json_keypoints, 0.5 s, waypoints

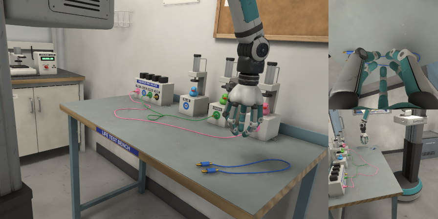R 548 -276 105, 2 0 -100, 2 -100 0, 30, tips 0 -23 146, 21 -7 146, 14 19 146, -13 19 147, -22 -7 146. Base. Camera -188 -505 358, 78 57 -27, 60 -80 7
{"arm": {"points": [545.4, -275.7, 225.3, 547.6, -250.4, 105.4, 548.4, -300.9, 105.3], "thumb": [0.0, -23.3, 146.5], "index": [21.2, -6.6, 146.5], "middle": [13.9, 19.2, 146.4], "ring": [-13.2, 18.5, 147.0], "little": [-21.5, -7.2, 146.3]}, "base": [0.0, 0.0, 0.000]}

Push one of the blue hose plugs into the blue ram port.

{"arm": {"points": [513.9, -310.8, 196.0, 466.8, -264.9, 92.6, 492.0, -305.3, 75.5], "thumb": [0.0, -23.4, 146.4], "index": [21.0, -6.5, 145.8], "middle": [14.0, 19.9, 146.8], "ring": [-13.0, 19.3, 146.8], "little": [-21.1, -7.1, 146.2]}, "base": [0.1, 0.0, 0.000]}
